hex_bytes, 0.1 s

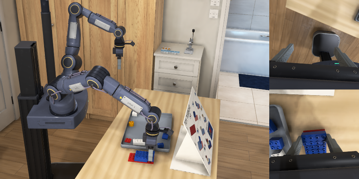R 106 944 1282, 0 100 0, -14 0 -99, 62. L -84 729 1984, 0 100 0, 2 0 -100, 110. Camera 1798, 1 42 91, 100 -2 0

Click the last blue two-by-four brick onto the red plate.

7FF7FF80F800800800852800800800800800800000
